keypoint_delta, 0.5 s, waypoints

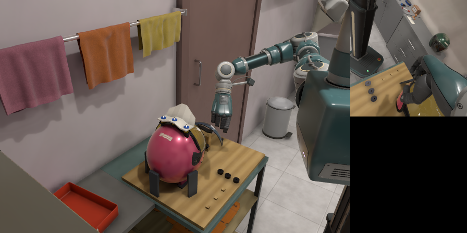R 191 589 929, -2 100 0, -12 0 -99, 21, tips 16 21 107, 17 71 108, 6 43 74, -10 40 66, -21 39 59. Base. Camera 1639, 0 50 87, 100 0 0

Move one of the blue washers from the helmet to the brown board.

R410427484491500495511500506t501502500i500497500m500501500r500501500l501500500 B500500500
